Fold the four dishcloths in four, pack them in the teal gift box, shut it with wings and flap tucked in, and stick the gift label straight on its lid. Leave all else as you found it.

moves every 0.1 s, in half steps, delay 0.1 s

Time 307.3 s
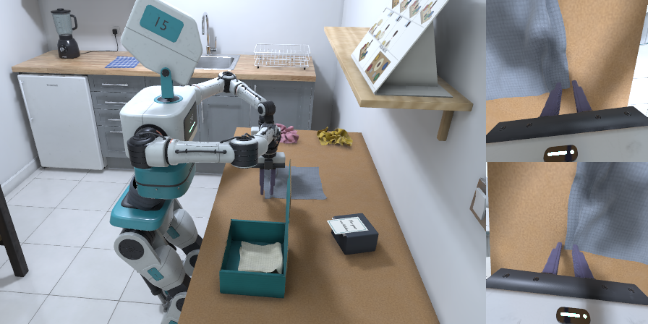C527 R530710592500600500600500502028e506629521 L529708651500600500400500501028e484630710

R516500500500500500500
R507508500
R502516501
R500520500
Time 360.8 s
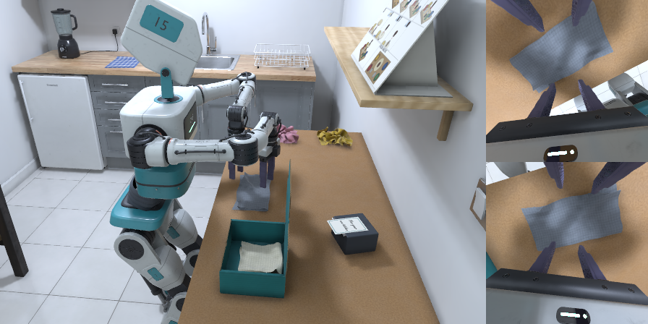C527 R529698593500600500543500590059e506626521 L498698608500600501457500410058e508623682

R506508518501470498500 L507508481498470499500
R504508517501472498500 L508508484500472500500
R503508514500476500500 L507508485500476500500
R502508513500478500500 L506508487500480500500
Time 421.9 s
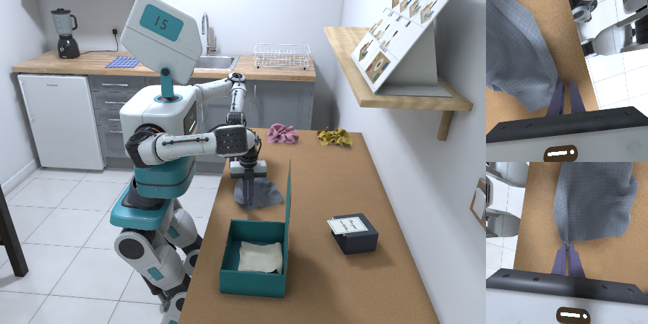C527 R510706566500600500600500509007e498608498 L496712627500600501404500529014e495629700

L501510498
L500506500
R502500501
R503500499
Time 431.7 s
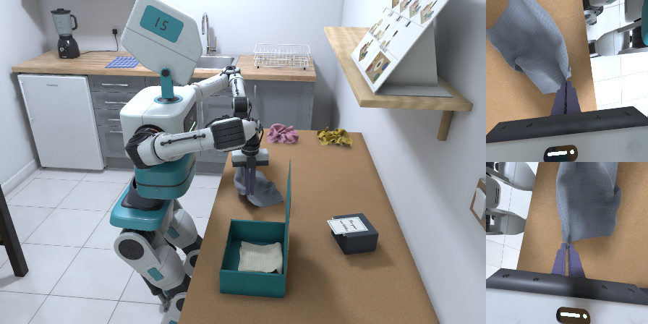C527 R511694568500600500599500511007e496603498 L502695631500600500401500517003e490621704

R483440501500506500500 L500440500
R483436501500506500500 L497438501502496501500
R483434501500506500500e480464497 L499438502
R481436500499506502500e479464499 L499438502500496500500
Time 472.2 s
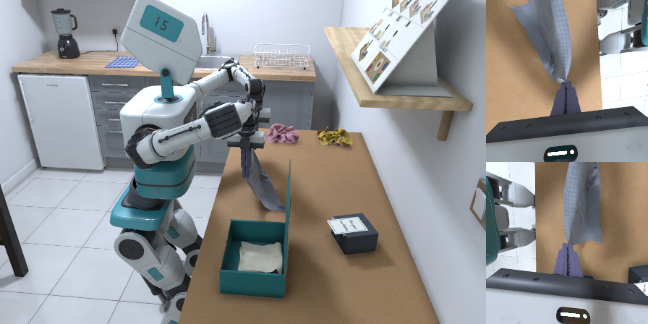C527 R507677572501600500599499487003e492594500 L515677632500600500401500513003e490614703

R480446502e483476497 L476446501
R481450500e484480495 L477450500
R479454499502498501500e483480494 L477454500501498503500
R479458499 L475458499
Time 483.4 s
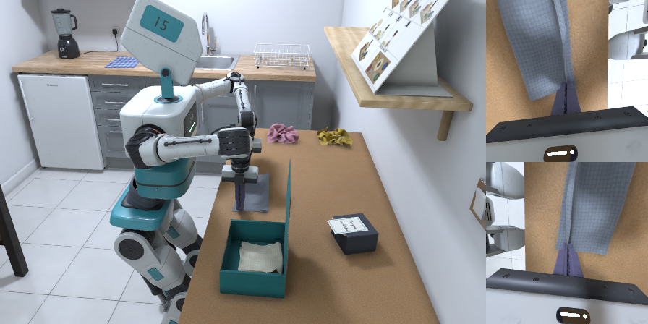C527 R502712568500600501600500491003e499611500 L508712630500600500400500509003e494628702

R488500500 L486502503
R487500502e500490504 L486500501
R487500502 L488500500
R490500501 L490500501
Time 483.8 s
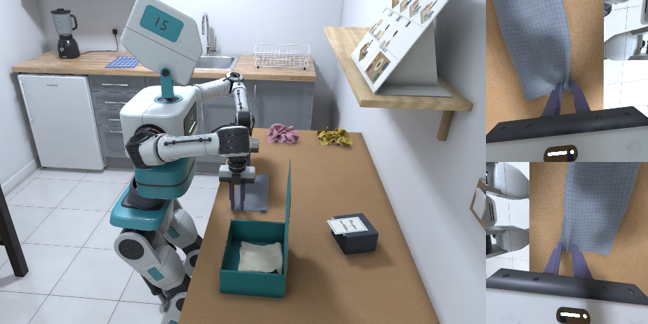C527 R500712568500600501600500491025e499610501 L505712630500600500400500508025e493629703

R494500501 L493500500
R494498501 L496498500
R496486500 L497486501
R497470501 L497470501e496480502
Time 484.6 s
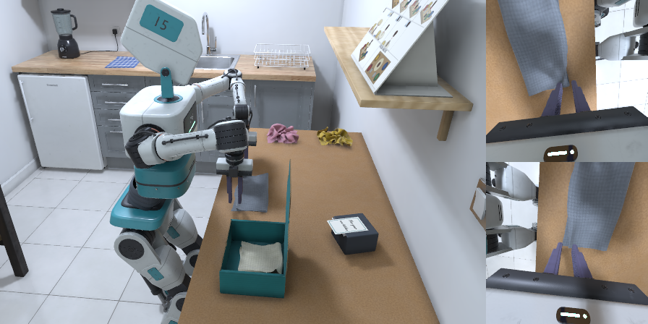C527 R498704569501600501600500492025e498606500 L502704631500600500400500507025e491625704

R531490510499482502500 L491490488500482500500
R535490512500478500520 L489490487500478500507
R537488516500474500500 L488488485500474500500
R540488520500472500507 L487486483500470500506
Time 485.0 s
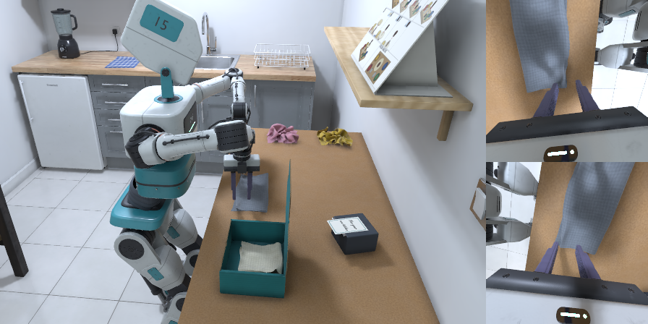C527 R505701571500600500600500507045e498606501 L500701628500600500400500493045e493623702

R541488521500468500500 L489486479500468500500
R543486522501466498507 L491488476502468501507
R539486524501466498500e507502523 L492488474500466500500e521484473
R536490525500466500500e508502526 L495488474499466502500
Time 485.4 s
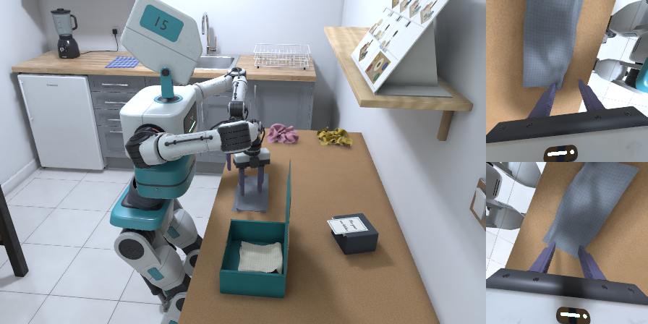C527 R514698576500600500595500531059e500608504 L498698623500600501405500469058e497622698

R534490525500466500500 L495490474499466502500
R531492526501468498500 L498492473500466500500
R528494524501468498500 L499494476500468500500
R524496522501470498500 L499496478500470500500
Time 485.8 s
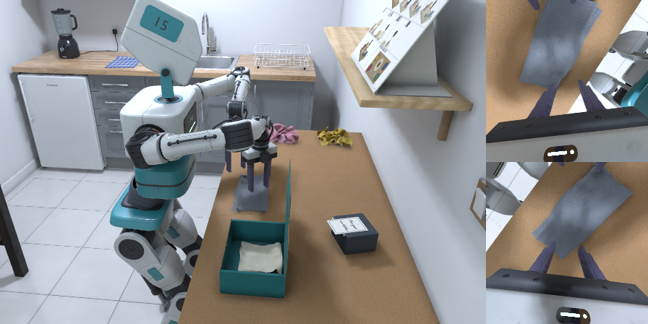C527 R521696581500600500584500554059e502609510 L497696617500600501416500445058e501619692

R521500520500470500500 L499500478498470499500
R519502519500470500500 L500502477498470499500
R517502522501470498500 L500502477500470500500
R517504522501468498500e504504524 L502504478500468500500
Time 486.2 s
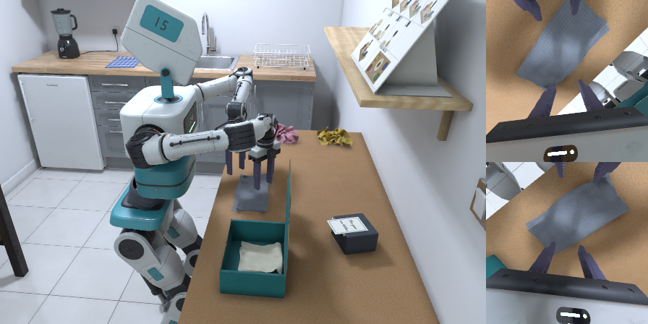C527 R525696586499600500569500572059e503612515 L497696613500600500431500427058e504619687

R515506521500468500500 L502506478499468502500
R512506522500468500500 L502508478499468502500
R511508521501466498500 L505508477500468500500e512494477
R509510520501466498500 L506508478500468500500
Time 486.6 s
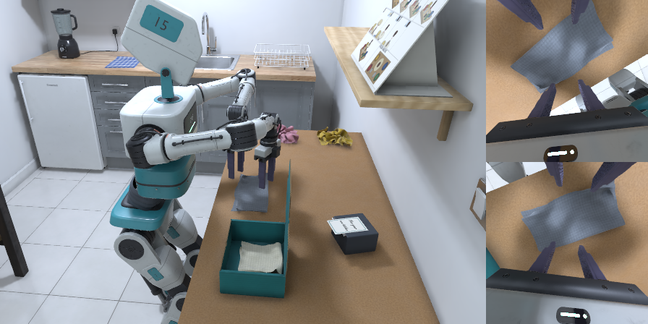C527 R528698590499600500549500587059e505614520 L498698608499600500451500413058e507619682

R507510519500470500500 L505508480500468500500
R506508520500472500500 L507510481498470499500
R504508517500472500500 L508508484498472499500
R503508514500474500500 L507508485500476500500
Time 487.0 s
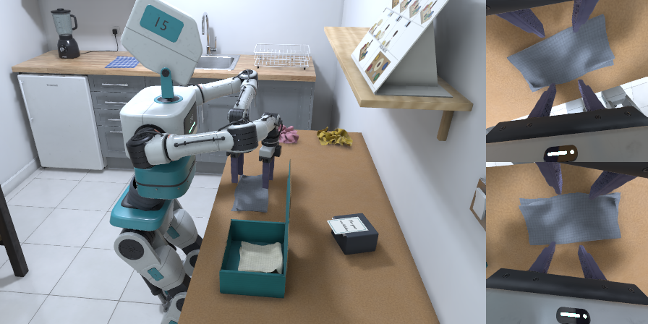C527 R530700595499600500528500596059e505617525 L499700603500600500473500404058e510619677

R502506513501478498500 L507508485500480500500
R501506510501482498500 L507506488500482500500
R500506507500486500500e499496509 L505504491500486500500
R501504506500492500500 L503504495500490500500
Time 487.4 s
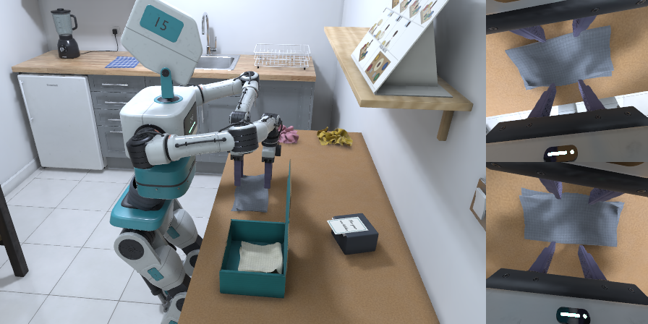C527 R530701597500600500512500599059e506620527 L501701600499600500488500401058e511620674

R501502503500496500500
hold
hold
hold
R502502501 L497510501
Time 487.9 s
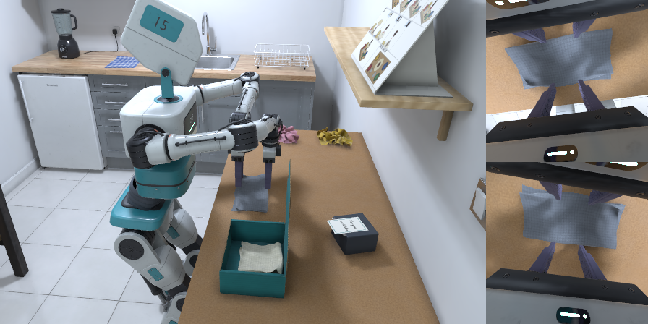C527 R530702597500600500509500600059e506619528 L501702600499600500491500400058e511620673

L497518501500502500500
R501504503500502500500 L497526501500504500500
R501506503 L497528501500504500500
R502508504500502500500 L497528501
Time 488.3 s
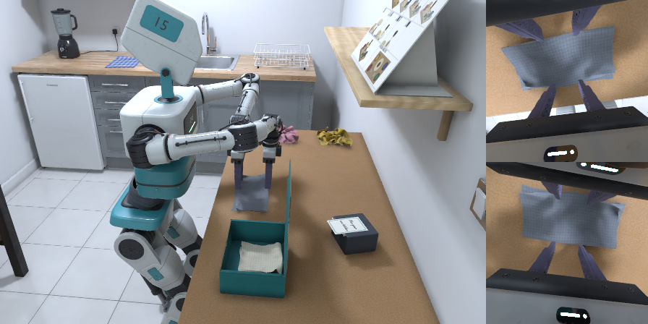C527 R531702598500600500509500600059e506619529 L500705600500600500490500401058e512622673

R503506502500502500500 L500526500498502499500
R502506501500502500500 L500524500
R501506503500502500500 L499520502
R502506504 L500516500
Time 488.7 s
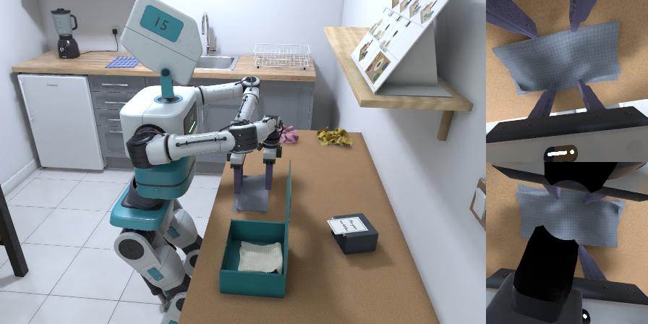C527 R531704598499600500511500599059e506620529 L500711600500600500488499401058e512625673

R503506502500502500500 L500512500
R502506501
R502504501 L503502499
R502504501 L507500500
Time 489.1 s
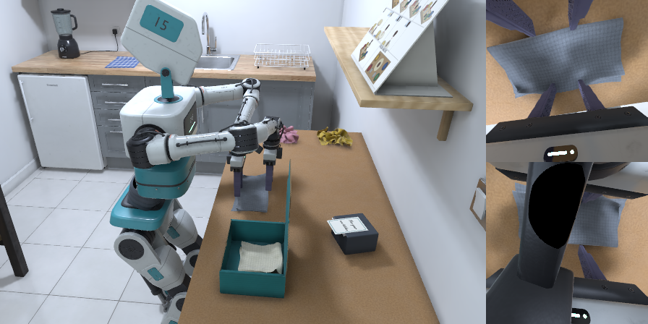C527 R531705599499600500512500599059e506621530 L500713600500600500488500401058e512627672

R502504501 L510500499
L514500499
R502502501 L514502499
L513502498
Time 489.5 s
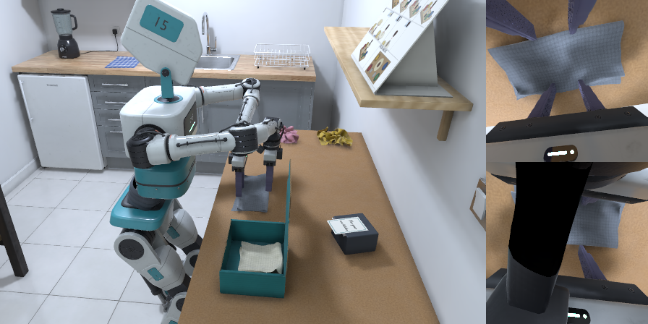C527 R532706599499600500512500599059e506622530 L502713600500600500488500401058e512627673

R503502499 L510500499e500492496
R503502499 L506496499
R500502500 L500492500
R497502501 L497490501
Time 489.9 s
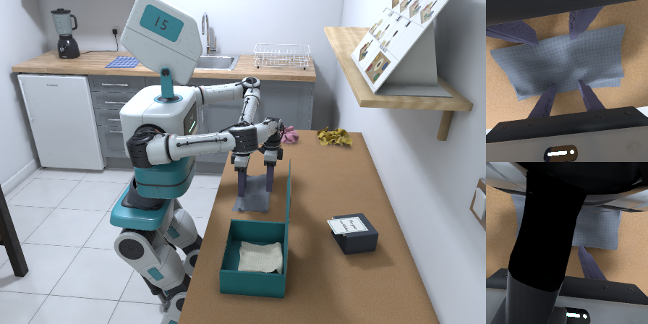C527 R532706599499600500512500599059e506622531 L504713600500600500488500401058e512626672

R494504501 L494488501
R490504501 L490488501
R488504500 L487490502
R490502501 L486492501
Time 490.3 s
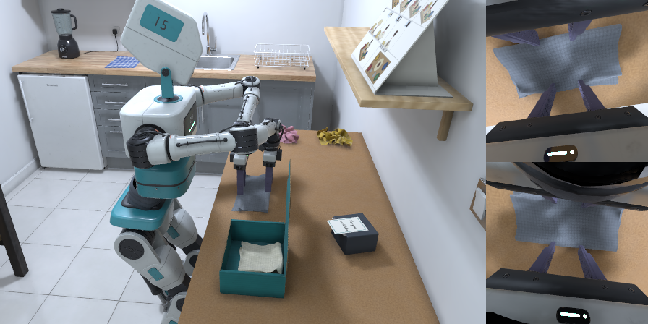C527 R531707599499600500512500599059e506622531 L503711600500600499488499401058e512625673

R493502500 L488494500
hold
hold
R499500502
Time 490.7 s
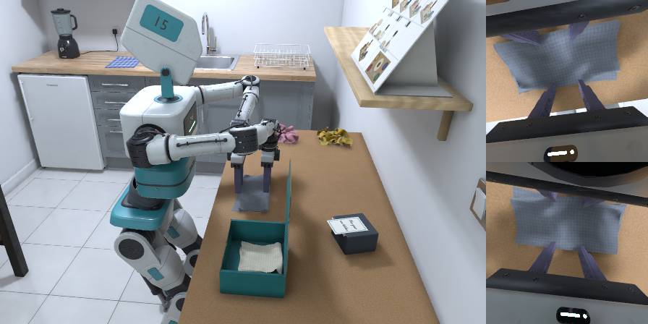C527 R529707599499600500512500599059e506622530 L501709600500600499488499401058e512624673

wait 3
R500510500500502500500 L504502500502502501500
R500522500500504500500 L507506500500504500500
R500524500 L504510500
R500520500 L502512501
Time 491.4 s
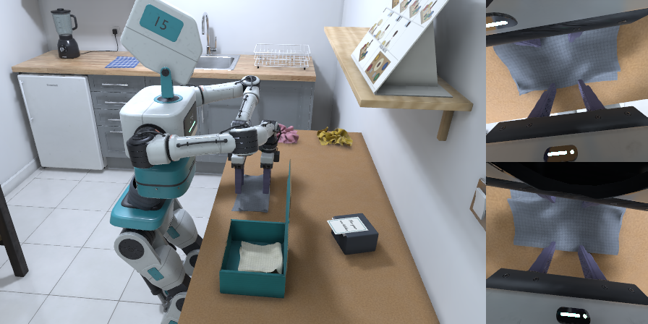C527 R529710599499600500514500599059e506624530 L501710600500600500487500401058e512624672

R501516498 L500514500
R499516497500500500497 L500514500
R500510500500500500490 L500512500
R500506500500500500490 L500508500
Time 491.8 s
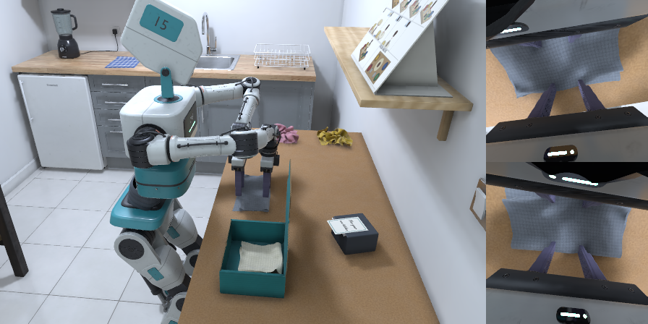C527 R529713599500600500514500599059e506626531 L502713600500600500487499401058e512626672

R500504500500500500505
L500504500
R500504500500500500506 L500504500500500500497
hold
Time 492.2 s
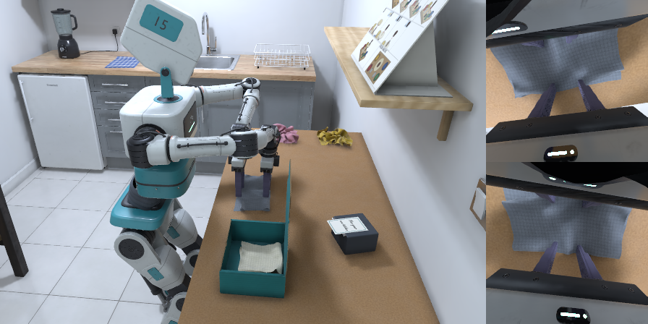C527 R529714599500600500514500599050e506626531 L502713600500600500487500401058e512626672

hold
hold
hold
hold
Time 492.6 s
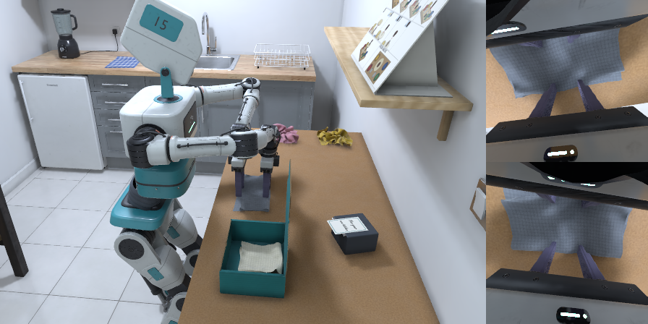C527 R529714599500600500514500599056e506626531 L502713600500600500487500401055e512626672

R500504500500500500496 L500504500500500500496
hold
hold
R500506500500500500497 L500504500499500502497
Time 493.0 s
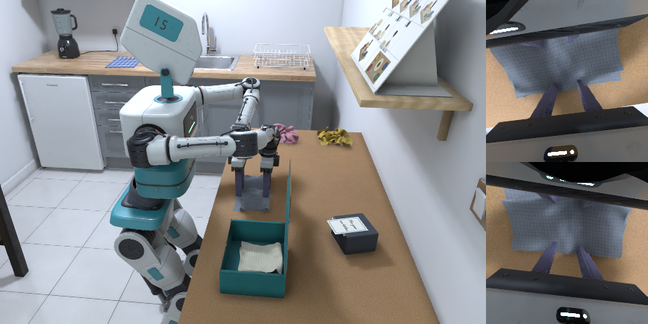C527 R529714599500600500514500599052e506626531 L502713600500600500487500401052e512626672

L500504500499500502497
L500506500500500500497
hold
R500506500500500500497
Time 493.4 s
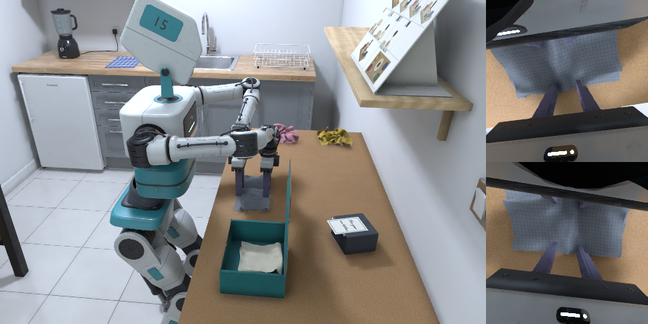C527 R529714599500600500514500599049e506626531 L502714600500600500487500401047e512627672

R500506500500500500506 L500504500499500502497
hold
R500506500500500500506 L500506500500500500497
hold
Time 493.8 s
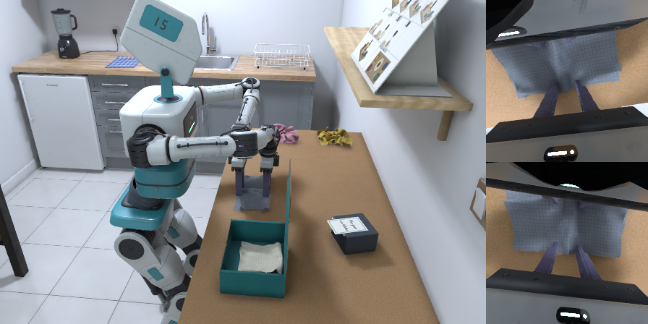C527 R529714599500600500514500599046e506626531 L502713600500600500487499401044e512627672

R500506500499498502490
R500506500499498502490
R500506500500500500506 L500506500499500502497
hold
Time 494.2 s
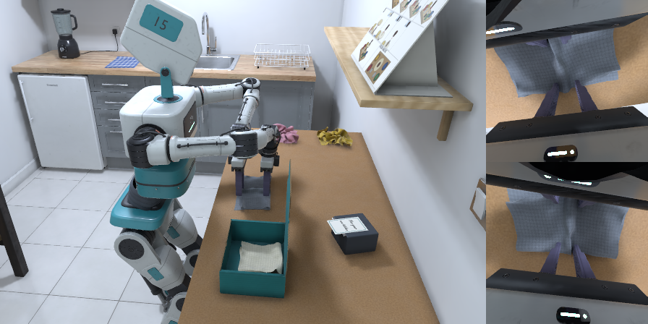C527 R529714599500600500514500599033e506626531 L502714600500600500487500401042e512627672

hold
hold
R500506500500500500497 L500506500500500500496
hold
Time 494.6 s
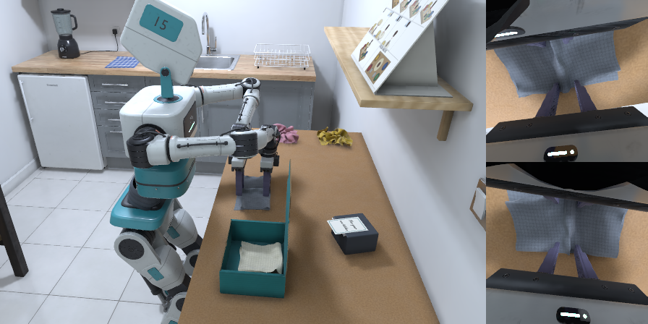C527 R529714599500600500514500599039e506626531 L502714600500600500487500401039e512627672

hold
hold
hold
hold
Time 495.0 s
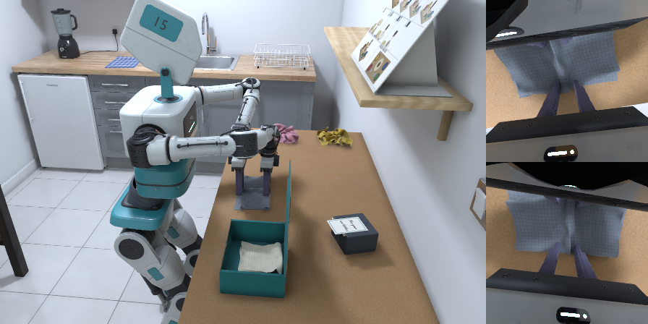C527 R529714600500600500514500599036e506626531 L502714600500600500487500401036e512627672

R498506499500500500496 L499506502500500500497
L499506502500500500497
L500506500502500501497
L500506500501500503497
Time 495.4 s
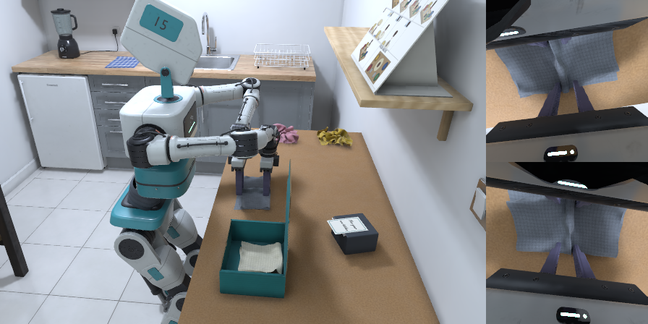C527 R529714600500600500514500599032e506626531 L502714600500600500487500401033e512627672

hold
hold
L499506502500500500500
hold
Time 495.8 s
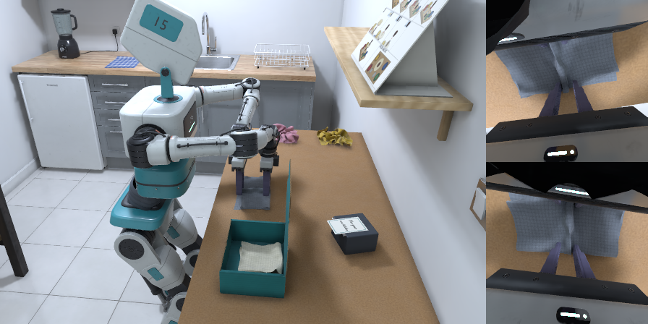C527 R529714599500600500514500599032e506626531 L502714600500600500487500401031e512627672

hold
R500506500499500502496 L501506503500500500497
hold
hold
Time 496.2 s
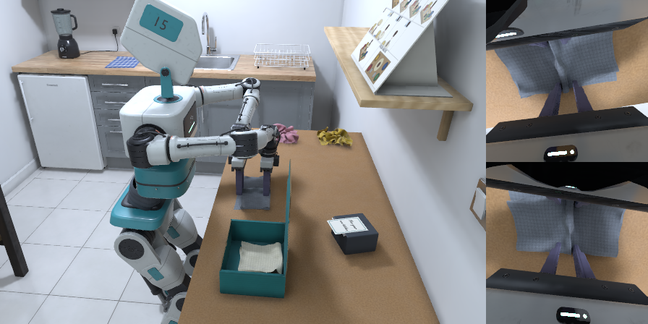C527 R529714600500600500514500599031e506626531 L502714600500600500487500401030e512627672

hold
R499506497500500500496 L500506500502500501497
hold
hold
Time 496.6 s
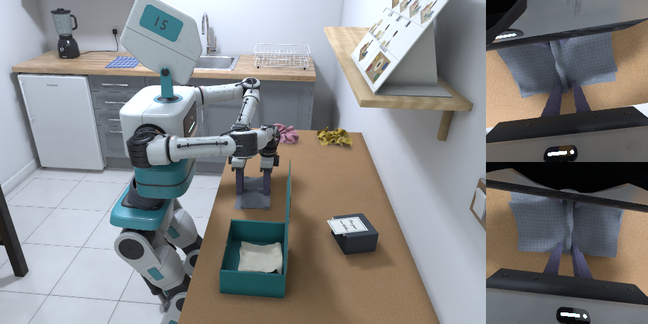C527 R529714600500600500514500599025e506626531 L502714600500600500487500401025e512627672

L499506502500500500497
R501506498500500500496 L499506502500500500496
hold
L499506502499500502497
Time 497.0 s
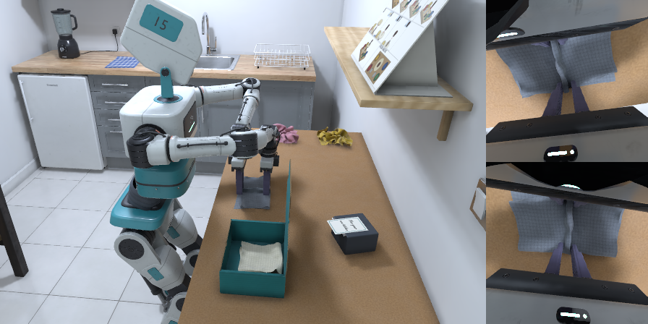C527 R529714599500600500514500599022e506626531 L502714600500600500487500401022e512627672

hold
R500506500499500502496 L499506502500500500497
hold
hold
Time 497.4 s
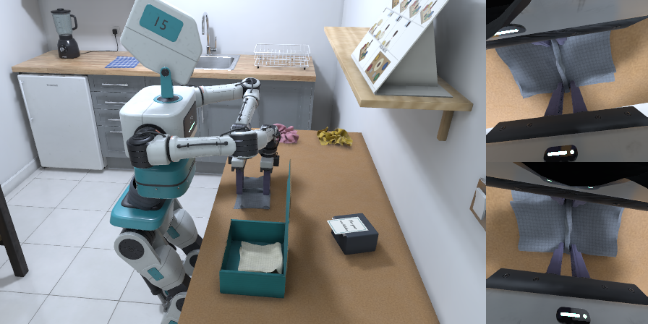C527 R529714600500600500514500599019e506626531 L502713600500600499487499401018e512627672

hold
R501506498500500500495 L500506500502500501496
hold
hold
hold
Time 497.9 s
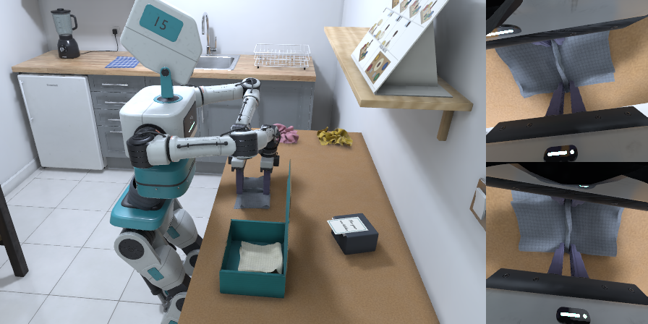C527 R529714600500600500514500599015e506626531 L502713600500600500487500401014e512627672

R499506497500500500495 L501506503499500502496
hold
hold
hold
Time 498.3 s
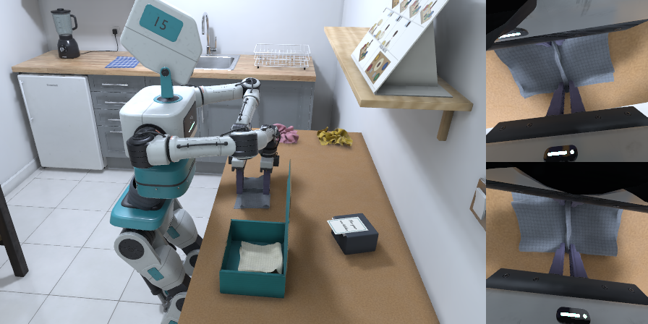C527 R529713600500600501514499599013e506626530 L502713600500600499487499401013e512627672

R501508498497500501495 L501506503503500499495
R501506498
R500506500500500500500
hold
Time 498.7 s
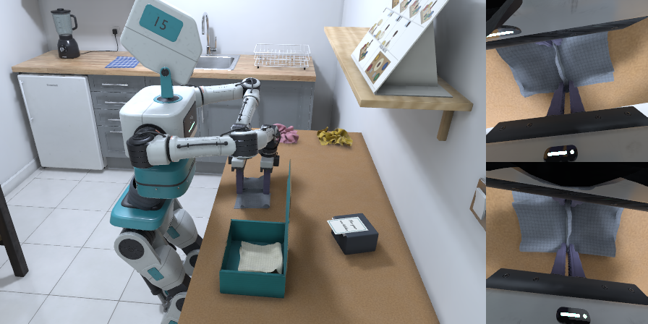C527 R529713599499600500514500599007e506626531 L502713600500600500487500401012e512627672

L501506503500500500494
hold
hold
hold
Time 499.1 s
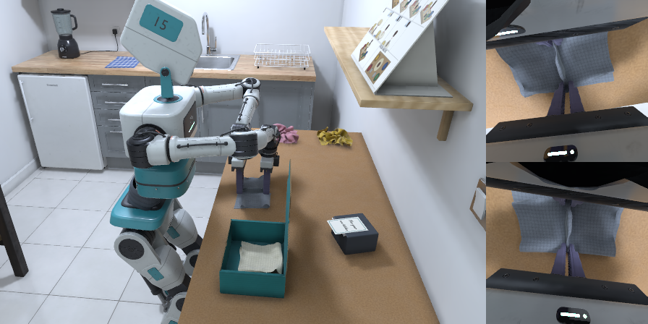C527 R529713599500600500514500599007e506626531 L502713600500600499487499401011e512627672

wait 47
R501504498 L501504503
hold
hold
hold
hold
hold
L499504502502500501509
L499506502
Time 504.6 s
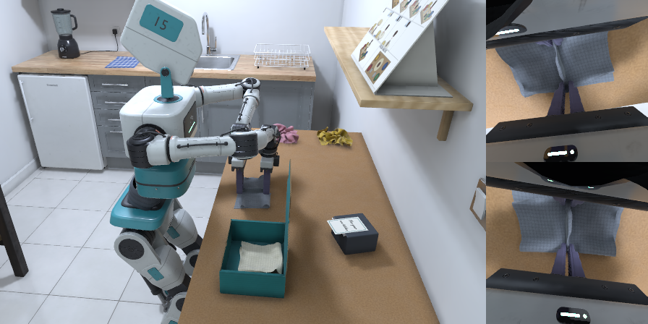C527 R529713599500600501514500599007e506626530 L502713600500600499487499401011e512627672

L501506503502500501510
L501506503500500500506
hold
hold
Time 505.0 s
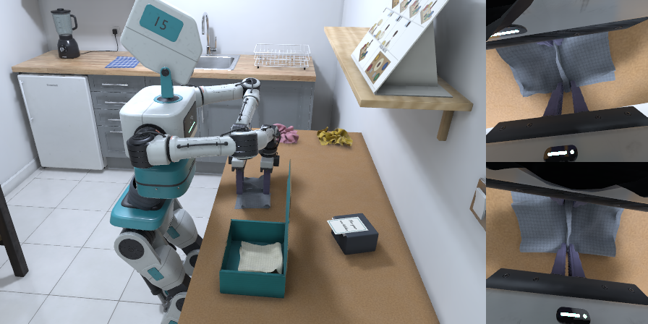C527 R529713599500600501514500599007e506626530 L502713600500600499487499401020e512627672

hold
hold
L499504502502500501506
hold
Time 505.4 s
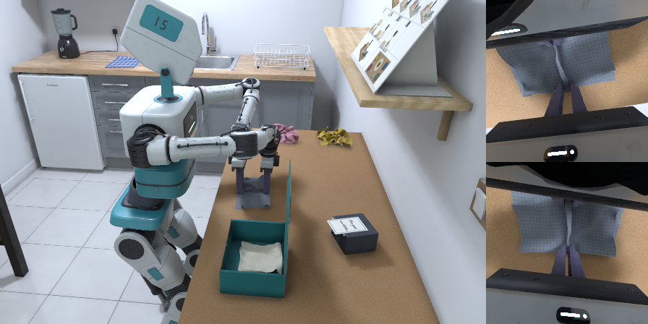C527 R529713599500600501514500599007e506626530 L502713600500600500487500401017e512627672

hold
hold
L500504500500500500507
hold
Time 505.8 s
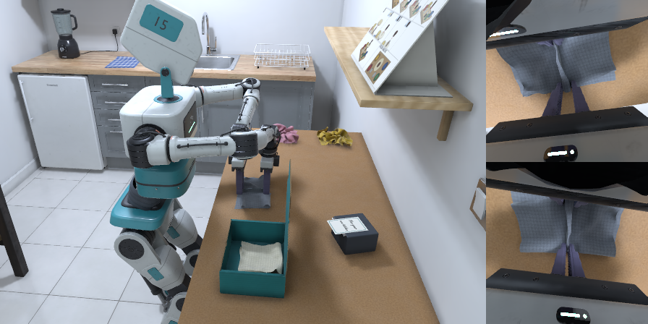C527 R529713599499600501514500599007e506626530 L502713600500600500487500401029e512627672

L498504499500500500507
hold
L500504500499500502507
hold
